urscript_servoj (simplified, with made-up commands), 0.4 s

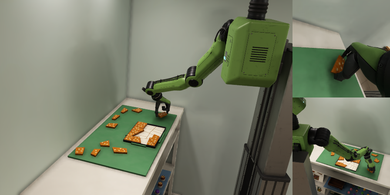R joints 18 33 43 -89 124, 330 -563 891, -3 -3 -100, -80 -60 4, 44, tips 15 7 124, 15 87 126, 6 43 70, -10 40 63. Torso joints 925. Base. Camera 405 1074 1618, 2 -93 -36, -100 -5 7
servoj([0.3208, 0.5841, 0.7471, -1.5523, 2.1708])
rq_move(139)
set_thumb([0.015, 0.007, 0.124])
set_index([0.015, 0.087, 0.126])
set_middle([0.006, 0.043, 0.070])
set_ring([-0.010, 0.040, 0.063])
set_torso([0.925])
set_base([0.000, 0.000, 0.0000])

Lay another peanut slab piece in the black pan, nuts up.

servoj([0.2658, 0.6056, 0.9047, -1.6739, 2.1871])
rq_move(179)
set_thumb([0.015, 0.011, 0.124])
set_index([0.015, 0.082, 0.126])
set_middle([0.006, 0.043, 0.068])
set_ring([-0.010, 0.041, 0.060])
set_base([0.000, 0.000, -0.0002])
